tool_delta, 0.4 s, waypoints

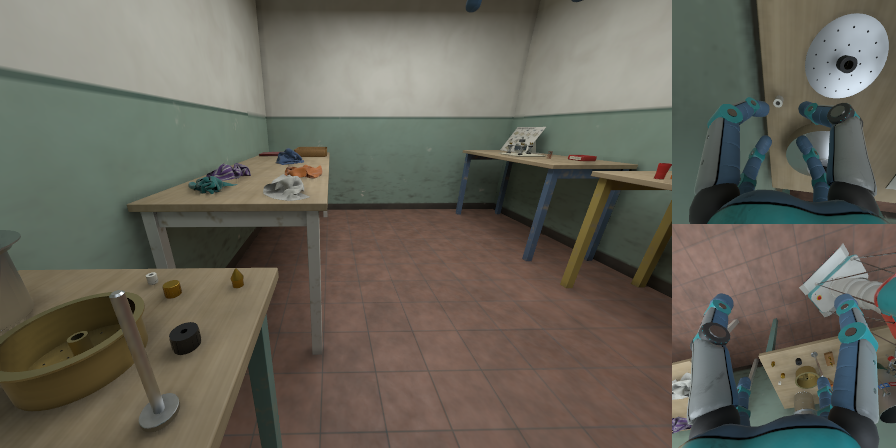R 196 -138 299, 0 100 0, -86 0 -51, 126, tips 0 -73 123, 72 0 123, 0 72 123, -72 0 123. L -707 190 -388, -11 99 -2, 68 9 73, 47, tips 0 30 123, 30 0 123, 0 -30 123, -30 0 123. Base. Camera 328, 0 35 94, 100 0 0

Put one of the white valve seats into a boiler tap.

R501499501r500500500 L497477566502501499501i500500500m500500500r500500500 B500500500
